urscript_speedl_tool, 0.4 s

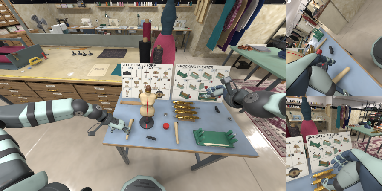R 294 303 325, -46 70 54, 76 0 65, 40, tips 13 13 104, 18 65 105, 3 65 105, -11 66 102. L -135 547 252, 0 100 0, -100 0 5, 81, tips 13 10 103, 19 -85 106, 5 -90 105, -8 -34 57. Base. Head 5 44. Camera 620, 0 70 71, 100 0 0

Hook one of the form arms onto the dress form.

speedl(in_tool([0.000, 0.000, 0.000, 0.00, 0.00, 0.00]), a=5) # right
rq_move(130) # right
set_thumb([0.000, 0.000, 0.000]) # right
set_index([0.000, 0.000, 0.000]) # right
set_middle([0.000, 0.000, 0.000]) # right
set_ring([0.000, 0.000, 0.000]) # right
speedl(in_tool([-0.015, -0.018, 0.014, 0.00, 0.00, 0.02]), a=5) # left
rq_move(24) # left
set_thumb([0.000, -0.025, 0.003]) # left
set_index([0.002, 0.016, 0.003]) # left
set_middle([0.000, 0.011, 0.002]) # left
set_ring([0.000, 0.000, 0.000]) # left
set_base([0.000, 0.000, 0.000])
set_head([0.00, 0.00])
